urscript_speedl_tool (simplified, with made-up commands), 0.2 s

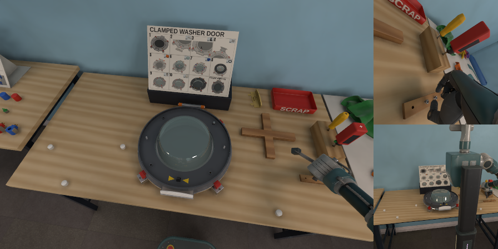R 551 752 266, 20 97 -15, 79 -7 61, 10, tips 17 29 106, 18 64 108, 6 43 74, -10 41 66, -21 39 59. Base. Camera 1603, 0 82 57, 100 0 0

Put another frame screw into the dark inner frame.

speedl(in_tool([-0.015, -0.005, 0.087, -0.01, 0.03, 0.05]), a=5)
rq_move(229)
set_thumb([0.000, 0.000, 0.000])
set_index([0.000, 0.000, 0.000])
set_middle([0.000, 0.000, 0.000])
set_ring([0.000, 0.000, 0.000])
set_little([0.000, 0.000, 0.000])
set_base([0.000, 0.000, 0.00])
